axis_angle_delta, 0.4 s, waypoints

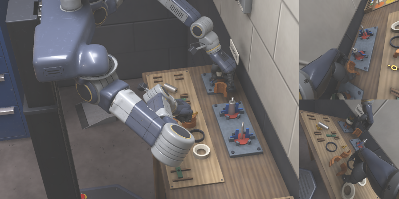R 337 -65 79, -4 6 -100, 82 57 0, 36, tips 15 12 124, 14 82 126, 7 44 74, -10 40 66, -21 39 59. L 549 98 94, -3 -3 -100, -70 72 0, 23, tips 15 -20 124, 14 -72 125, 7 -45 63, -10 -43 56, -22 -42 51. Base. Camera 112 -1357 1299, 8 76 -64, 99 -14 -5

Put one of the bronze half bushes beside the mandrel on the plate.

right position: 0.0 -0.1 0.0; rotation: 0.62 -0.60 0.51 0.1; thumb: 0.0 0.0 0.0; index: 0.0 0.0 0.0; middle: 0.0 -0.1 -0.1; ring: 0.0 0.0 0.0; little: 0.0 0.0 0.0
left position: 2.2 -2.6 0.1; rotation: -0.01 0.00 1.00 26.1; gripper: 0.8; thumb: 0.3 -3.1 -0.9; index: 0.5 2.9 -1.0; middle: 0.0 0.0 0.0; ring: 0.0 0.1 0.0; little: 0.0 0.0 0.0
base: 0.0 0.0 0.0
